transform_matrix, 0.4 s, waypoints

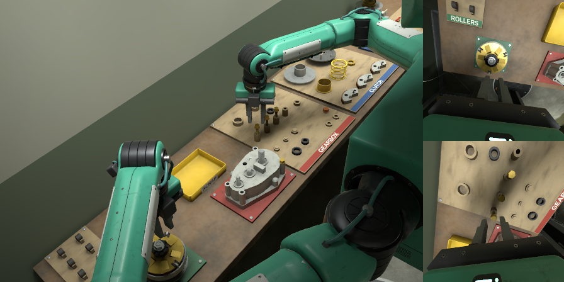R 556 -131 89, -1 0 -100, -87 -50 0, 29. L 438 359 175, 0 0 -100, -1 -100 0, 19. Base. Camera -32 628 880, 54 -51 -67, -75 -66 -10
right matrix: 0.496 -0.869 -0.006 0.556 -0.869 -0.496 0.001 -0.131 -0.004 0.004 -1.000 0.089; gripper: 0.029
left matrix: 1.000 -0.007 0.004 0.438 -0.007 -1.000 -0.002 0.359 0.004 0.002 -1.000 0.175; gripper: 0.019
base: 0.000 0.000 0.000

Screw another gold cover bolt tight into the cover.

right matrix: 0.487 -0.873 -0.008 0.556 -0.873 -0.487 0.000 -0.131 -0.003 0.007 -1.000 0.067; gripper: 0.000
left matrix: 1.000 -0.007 0.004 0.438 -0.007 -1.000 -0.001 0.359 0.004 0.001 -1.000 0.175
